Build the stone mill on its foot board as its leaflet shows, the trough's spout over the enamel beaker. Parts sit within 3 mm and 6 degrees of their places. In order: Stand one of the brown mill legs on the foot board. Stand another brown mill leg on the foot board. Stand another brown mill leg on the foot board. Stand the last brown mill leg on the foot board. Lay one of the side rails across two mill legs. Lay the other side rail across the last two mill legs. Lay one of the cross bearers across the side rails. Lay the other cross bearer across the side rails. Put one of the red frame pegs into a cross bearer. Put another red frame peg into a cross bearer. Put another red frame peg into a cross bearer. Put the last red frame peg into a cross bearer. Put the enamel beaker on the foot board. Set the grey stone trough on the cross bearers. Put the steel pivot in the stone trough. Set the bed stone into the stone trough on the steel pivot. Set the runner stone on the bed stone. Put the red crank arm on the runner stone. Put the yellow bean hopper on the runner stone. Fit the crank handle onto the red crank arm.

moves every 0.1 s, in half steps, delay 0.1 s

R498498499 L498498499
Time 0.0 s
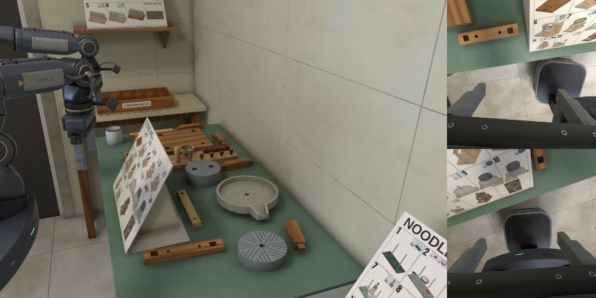C524 R410611480500600500510500400110e376545410 L387610575500600500510500400110e318540540

E490503
E465509
E432517
E404524
E391527
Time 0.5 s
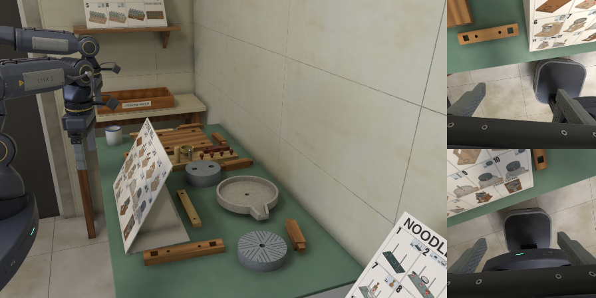C524 R410611480500600500510500400110e376545410 L387610575500600500510500400110e318540540

E398525
E425518
hold
hold
hold
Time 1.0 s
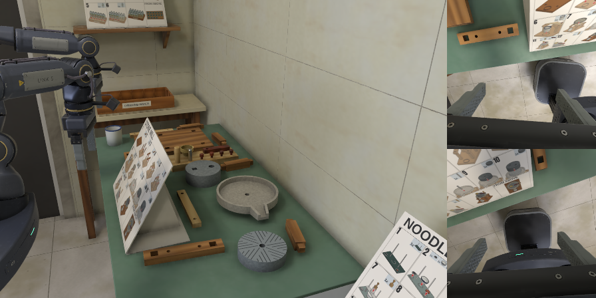C524 R410611480500600500510500400110e376545410 L387610575500600500510500400110e318540540

hold
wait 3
R498496498 L498496498
R498486498e500486500 L498486498e500486500
R498472498e500470500 L498470498e500470500
R498458498e500460500 L498456498e500460500
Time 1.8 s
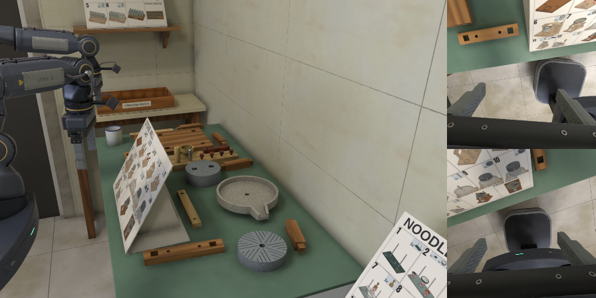C524 R410609480500600500509500400110e376544410 L387609575500600500510500400110e318539540

R498448498e498458500 L498448498e498458500
R498446498e498458500 L498446498e498458500
R496452498e500458500 L496452498e500458500
R496458498e500458500 L498456498e500458500
R498460498e500458500 L498458498e500458500
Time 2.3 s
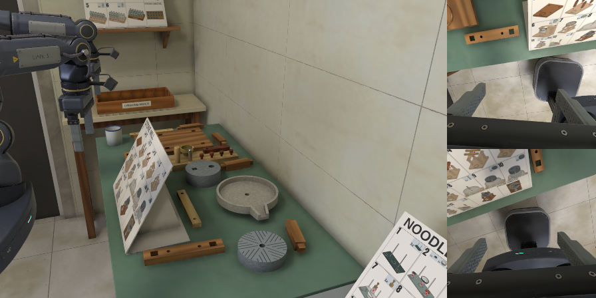C524 R410597480500600500510500400110e376533410 L387596575500600500510500400110e318528540

R498460498e502458500 L498460498e500458500
R498460498e502458500 L498460498e500458500
R498456498e500458500 L498454498e500456500
R498456498e500458500 L498454498e500458500
R498460498e500460500 L498460498e500460500
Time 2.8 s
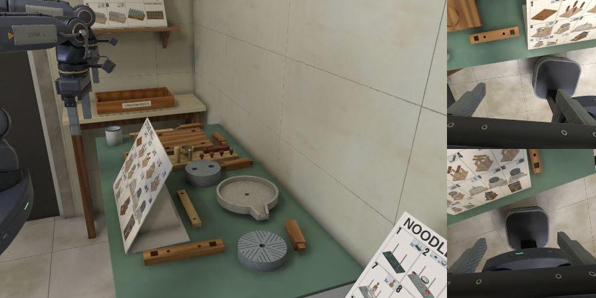C524 R410586480500600500509500400110e376521410 L388585574500600500509500400110e318516540

R498466498e502460500 L498466498e502458500
R498478498e502468500 L498478498e502466500
hold
hold
hold
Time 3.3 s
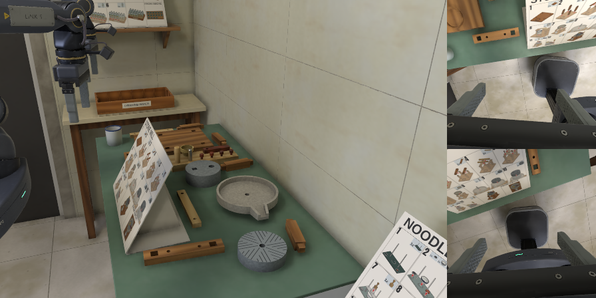C524 R410579480500600500510500400110e376513410 L388578574500600500510500400110e318508540

hold
hold
B502504499
B507512497
L498500502 B513521495
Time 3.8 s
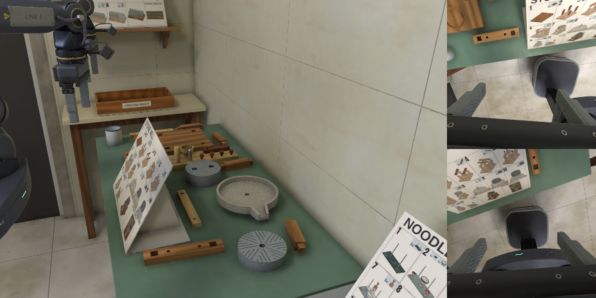C524 R410579481500600500509500400110e376513411 L388578575500600500509500400110e318508541

B518530493
B522538491
R498500502 B526546489
B530551488
B533555487
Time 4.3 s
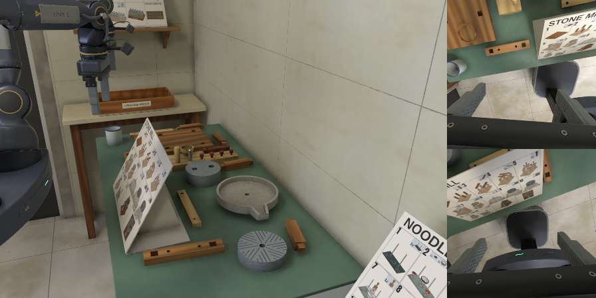C524 R421579498500600500506500400110e383513427 L401578593500600500506500400110e329508559

B534556486
B535559485
B535559486
B533557486
B532554487
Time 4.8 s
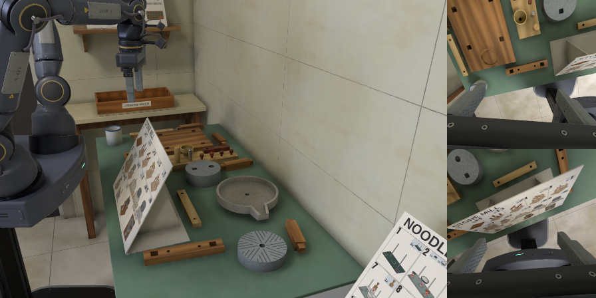C524 R438579525500600500501500400110e397513455 L424578621500600500501500400110e349508590

B529550488
B525543490
B521536491
B516528493
B511519495
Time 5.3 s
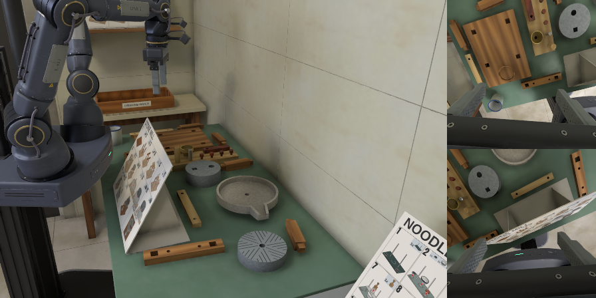C524 R452579545500600500497500400110e408513478 L442578642500600500497500400110e367508614

B506510498
hold
hold
hold
hold
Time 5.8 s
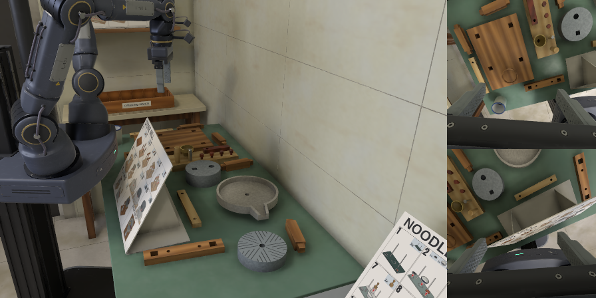C524 R454579548500600500496500400110e411513483 L444578644500600500496500400110e370508619

hold
hold
hold
L514524504504508506494
L530554511508518512485
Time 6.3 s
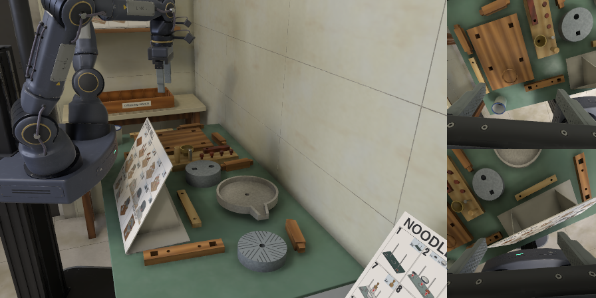C524 R454579548500600500496500400110e411513483 L444579645499600500496500400110e371508619

L545574517511526516500
L547580520513528516476
L549582520513528518500
L549584520513528518480
L549582520513528518500
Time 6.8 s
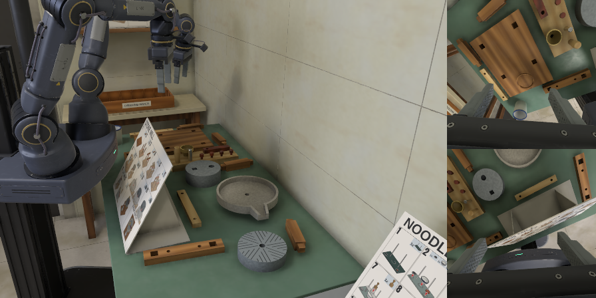C524 R455579548500600500496500400110e411513483 L457600650485598512471507404079e392512626

L551582520515528518491
L551582520515528518500
L551582520513530516491
L551582520513530516500
L553582520513528518496
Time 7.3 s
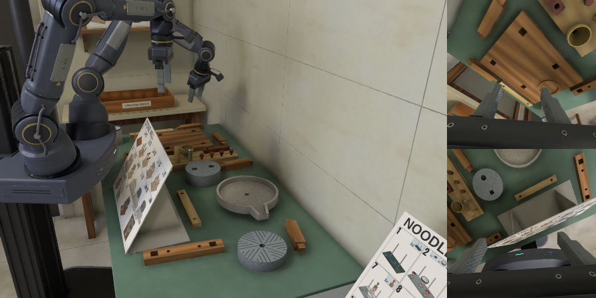C524 R455579548500600500496500400110e411513483 L471623656474592529446511417060e419524629

L553582520513530518500
L553582522515530518500
L553578522515528516500
L553580520513528516500
L553580520513530518500
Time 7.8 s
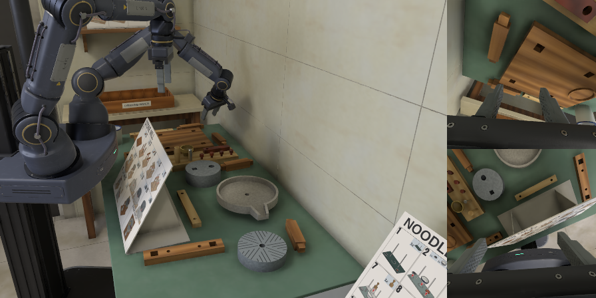C524 R455579548500600500496500400110e411513483 L486645662470583547424509436056e441545627

L555582522515530518500
L553578522513528516500
L545572523513526516500
L521558527508518510500
L503548532506512506500
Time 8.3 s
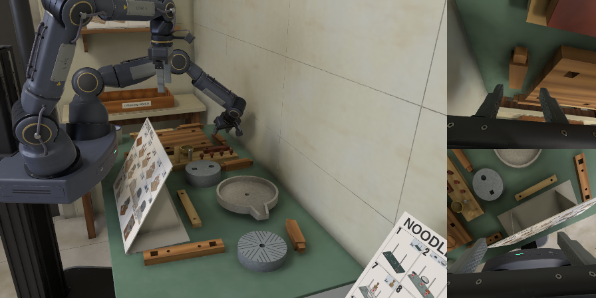C524 R455579548500600500496500400110e411513483 L500667668471572563410501457056e455573621

L495524524
hold
hold
L498496498
hold
hold
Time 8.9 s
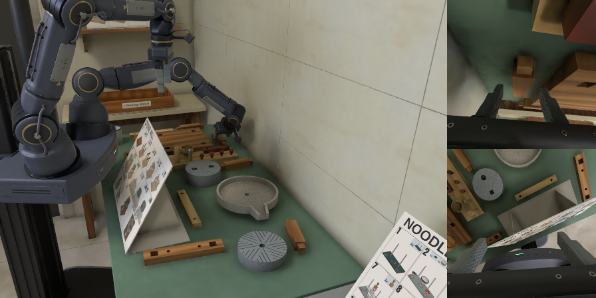C524 R455579548500600500496500400110e411513483 L499672672472571565408500460056e456580621

L496496498
L496494498
hold
hold
hold
L492514510
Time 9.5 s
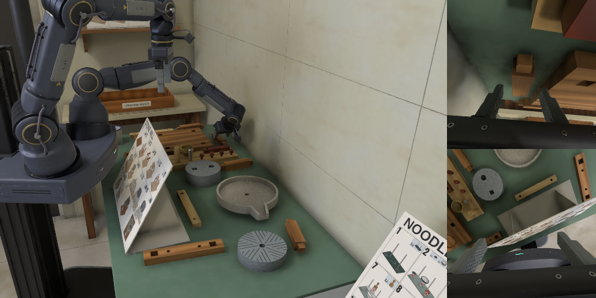C524 R455579548500600500496500400110e411513483 L499671672472571565408500460056e456579621

L487530524
L483536533
L485532531498500500460
L489520520500500500460
L494508508500500500460
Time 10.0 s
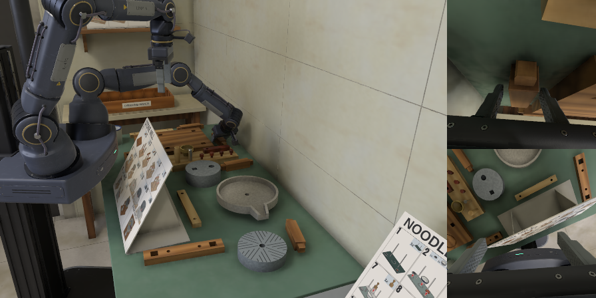C524 R455579548500600500496500400110e411513483 L496679679471571564408500460056e455585625

hold
L498498498500500500460
L498498498500500498468
hold
L496498498500500500500
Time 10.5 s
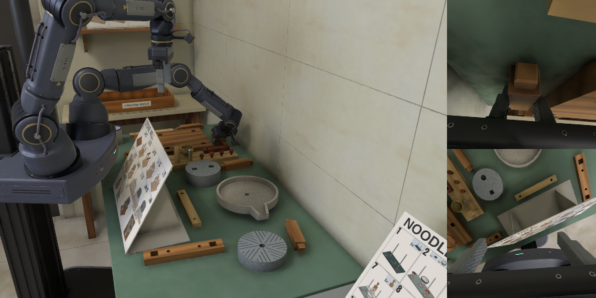C524 R454579548500600500496500400110e411513483 L496679679472571565408500460031e455586625

hold
hold
hold
L498466498
L496436498496500498500e489440516
L492422498486500492500e475414533
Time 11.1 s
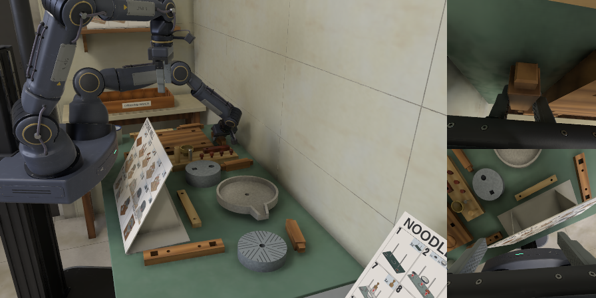C524 R455579548500600500496500400110e411513483 L496675679472571564408500460031e455584625

L484430497474500489500e463408541
L474438497466500487500
L464446497466502487500
L450460500466502487500
L442472500466502487500
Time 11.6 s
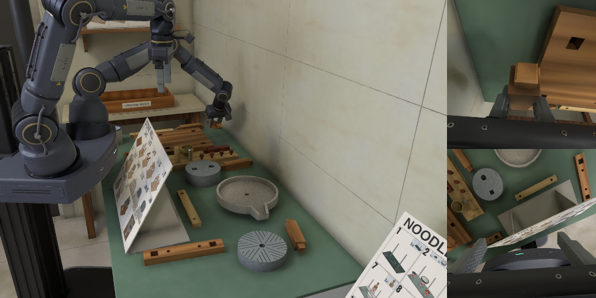C524 R454579548500600500496500400110e411513483 L490660679481588544408499461031e444560636

L436482502465500485500
L434486502465500485500
L432488502466500487500
L434490502466502487500
L434492502466502487500
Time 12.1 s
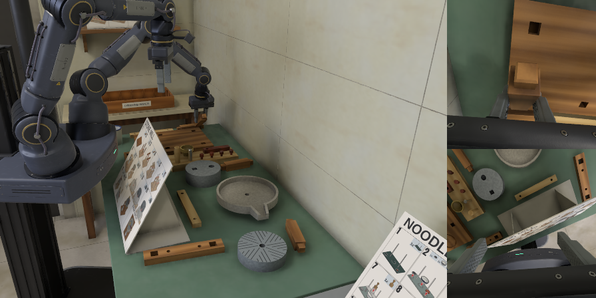C524 R454579548500600500496500400110e411513483 L473656680493599514407499462031e423546650

L432492502466502487500
L432492502466500487500
L434492502465500485500
L432492502465502485500
L432492502466502487500
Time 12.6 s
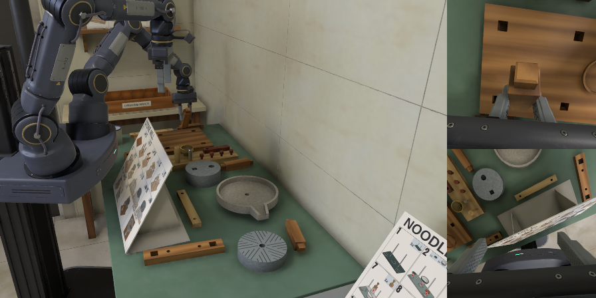C524 R455579548500600500496500400110e411513483 L455654681506598482407499464031e402545661

L432492502466502487500
L432490502465502485500
L434488502468502487500
L434490502466502487500
L432490502466502487500
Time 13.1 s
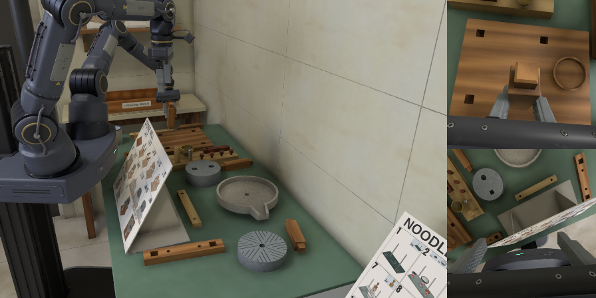C524 R454579548500600500496500400110e411513483 L438652682517587453406499466031e384550668

L434494502468500487500
L450512502474500489500
L468530499482500493500
L486524498
L494508498498500500500
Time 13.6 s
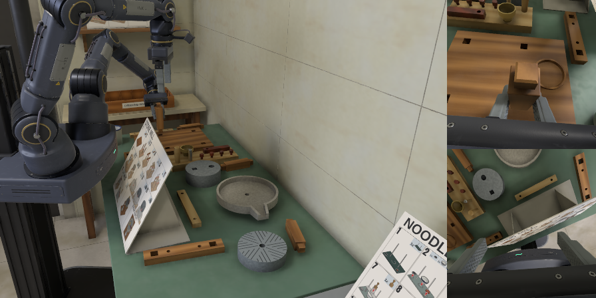C524 R454579548500600500496500400110e411513483 L425655683524571434406500466031e374562673

hold
hold
L498506498
L500514498500502500500
L500518498
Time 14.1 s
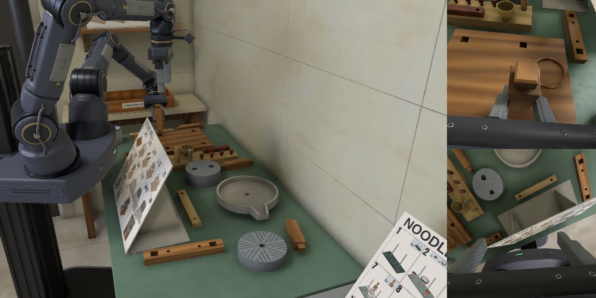C524 R455579548500600500496500400110e411513483 L425657683524571433406500466031e374564674

L500516498500500500500
L498516498
L498516498
L498516498
L498516498
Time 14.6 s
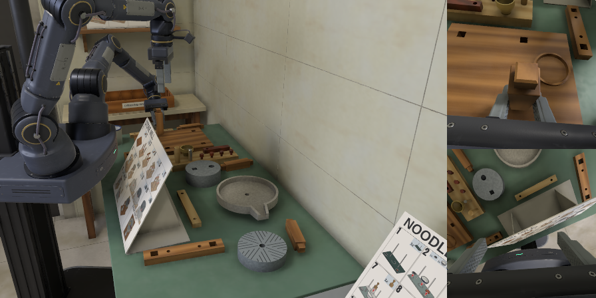C524 R455579548500600500496500400110e411513483 L425662683524570433406500467031e375568675

hold
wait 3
L498498498
hold
hold
hold
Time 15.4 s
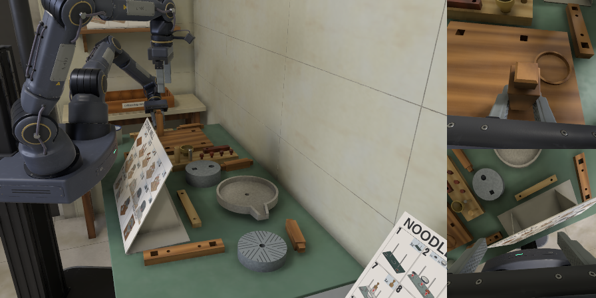C524 R455579548500600500496500400110e411513483 L425663683524570433406500467031e375569675

L498498498500500500517
hold
hold
hold
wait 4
L491478522
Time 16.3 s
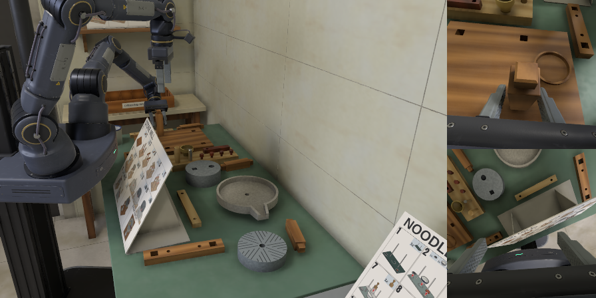C524 R455579548500600500496500400110e411513483 L425663683524570433406500467048e375569675

L485458543500498500500
L494460548500486500500
L507478538500474500500
L517492527500468500500
L521500523500464500500
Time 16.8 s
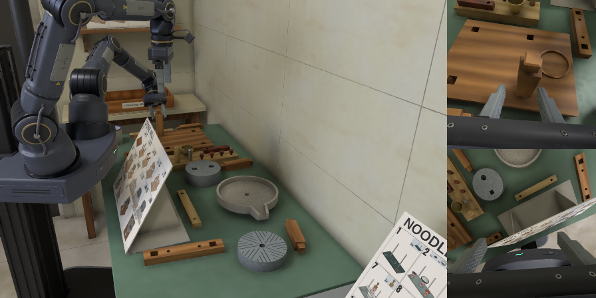C524 R454579548500600500496500400110e411513483 L424656692530571436409500458048e374569675

L523504519500462500500
L523504517500462500497
L523506515502460500500
L523508515502462498500
L523506515500462498500
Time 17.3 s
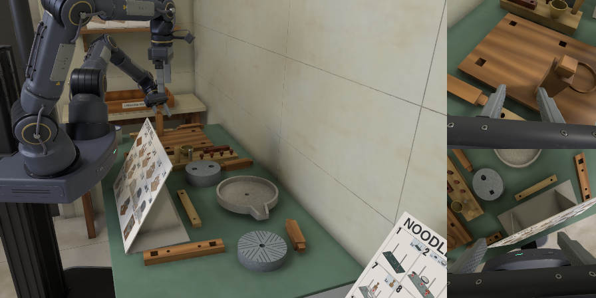C524 R455579548500600500496500400110e411513483 L431658698550571450429499429048e370567674

L521508515500462500500
L521508515500462500500
L521508515502462500500
L521506517502462500500
L521506517500462500500
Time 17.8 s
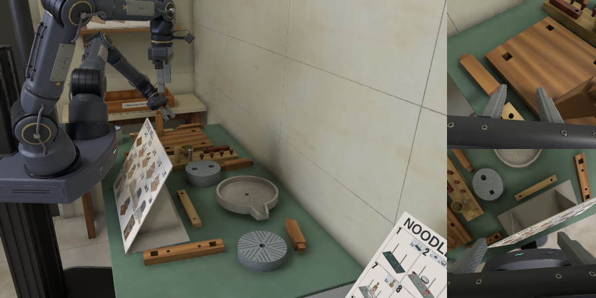C524 R455579548500600500496500400110e411513483 L437660702564571470458500409045e366565673

L521508517500462500500
L519508517500462500500
L519508517500462500500
L519508515500462500500
L517508515502462500500
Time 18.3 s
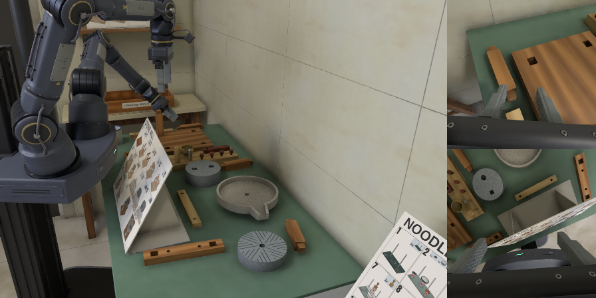C524 R454579548500600500496500400110e411513483 L443663708570571494493499400045e365563673

L517508515502462500500
L517510515500462500500
L517512515500464500500
L521518515502470500500
L522524513502480500500
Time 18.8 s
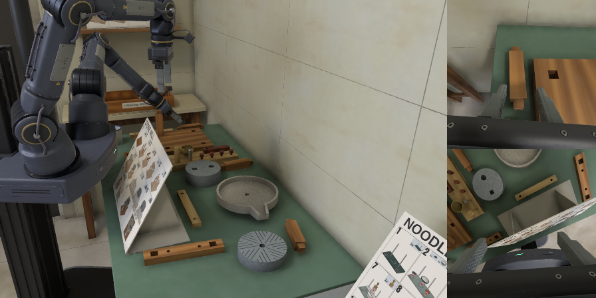C524 R455579548500600500496500400110e411513483 L448666712568571519528499404045e363566673

L516516507500490498500
hold
hold
hold
L512512504
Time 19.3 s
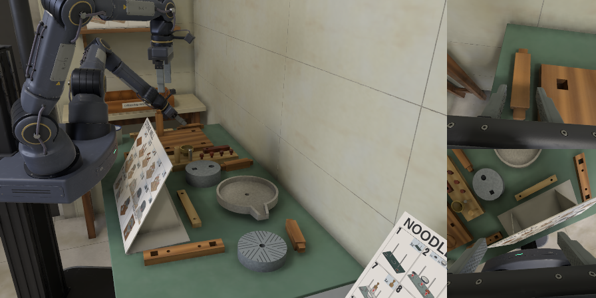C524 R454579548500600500496500400110e411513483 L451670714566571525536499407045e364572675

L526526511
L532532513
L528530511502498502460
L518518505502498500460
L506506502500500500460
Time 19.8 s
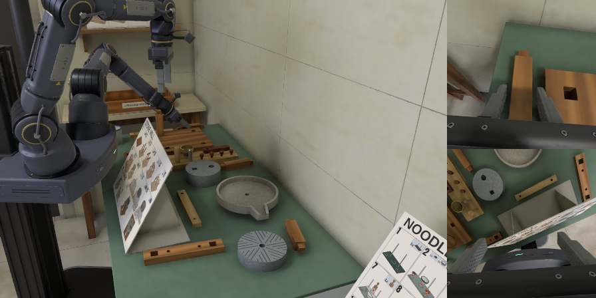C524 R455579548500600500496500400110e411513483 L458676717566571526537500407045e370578677

hold
L498498498500500500464
hold
hold
hold
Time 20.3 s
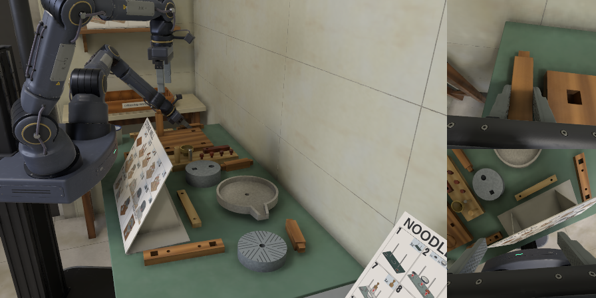C524 R454579548500600500496500400110e411513483 L459678717566571526537500407031e372579677

hold
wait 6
L500466496
L504434494502504504500
L512424492508512512500
L522434487515522520500
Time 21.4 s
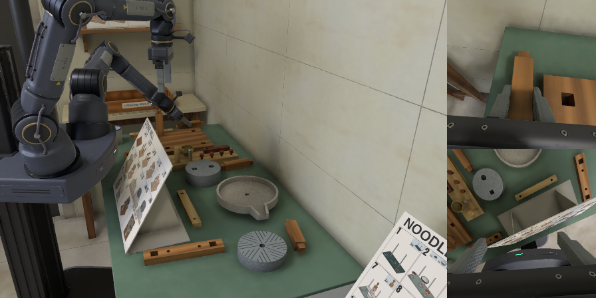C524 R454579548500600500496500400110e411513483 L459671717565571526536501407031e373572676

L528442485517526523500
L530442485519526525500
L527444483519524525500
L529444483517524523500
L529446483517524523500
